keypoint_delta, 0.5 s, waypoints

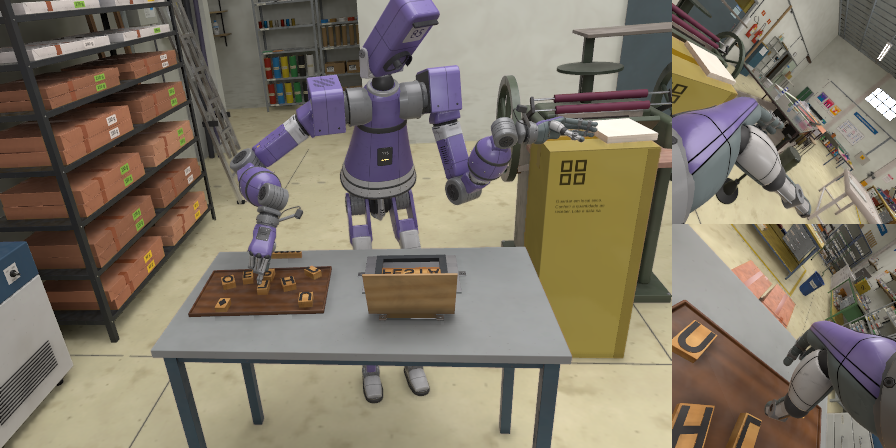R -273 722 1276, -24 97 3, -13 0 -99, 37, tips 15 11 125, 15 82 125, 7 44 74, -10 40 66. L 667 433 1424, 77 14 -62, -63 6 -77, 96, tips 15 12 123, 21 -106 124, 4 -106 125, -13 -107 122. Base. Camera 820, -4 42 91, 100 9 0

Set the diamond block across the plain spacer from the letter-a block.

R414548476447479511445479503t500500500i500500500m500500500r500500500 B500500500
